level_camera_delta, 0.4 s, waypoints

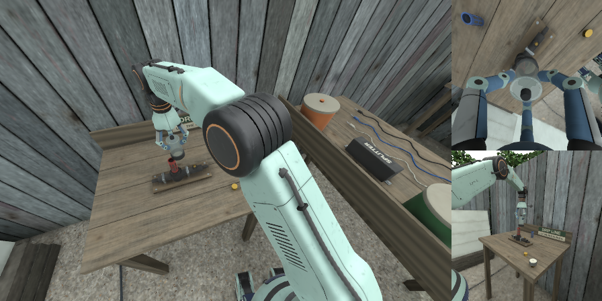R -201 448 436, -1 100 0, 47 0 -89, 44, tips 0 -30 146, 25 14 146, -26 16 146. Base. Camera 700, 0 76 66, 100 0 0

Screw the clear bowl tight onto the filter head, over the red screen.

R466505489500492500485t500516494i482490492m520488492 B500500500
